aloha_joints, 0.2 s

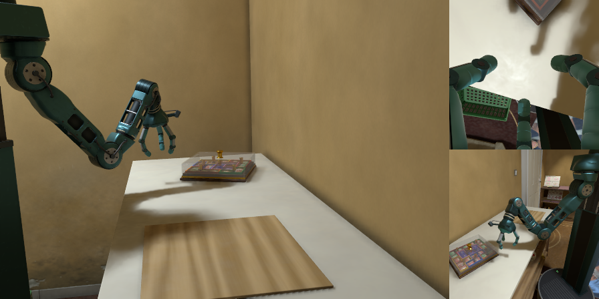R joints 18 33 114 30 -110 149, 528 -95 924, 9 -6 -99, -85 -52 -5, 75, tips 0 -46 153, 40 23 153, -40 23 153. Torso joints 583. Base. Camera -727 -1144 1214, 84 51 -18, 52 -86 -3
[0.313, 0.570, 1.998, 0.519, -1.921, 2.598, 0.51, 0.000, -0.046, 0.153, 0.040, 0.023, 0.153, -0.040, 0.023, 0.153, 0.583, 0.000, 0.000, 0.000]

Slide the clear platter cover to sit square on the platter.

[0.315, 0.570, 1.991, 0.520, -1.918, 2.596, 0.51, 0.000, -0.046, 0.152, 0.039, 0.022, 0.153, -0.039, 0.022, 0.153, 0.583, 0.000, 0.000, 0.000]
